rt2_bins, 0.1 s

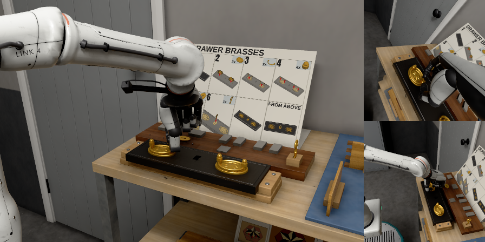R 564 -2 60, 0 0 -100, 85 53 0, 5, tips 22 47 155, 29 84 157, 9 63 102, -14 58 91, -31 57 82. Base. Camera -158 -458 471, 80 47 -37, 50 -87 -3

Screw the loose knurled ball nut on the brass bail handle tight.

0 128 128 128 128 128 128 255 126 130 128 130 127 128 128 128 128 128 128 128 128 128 128 128 128 128
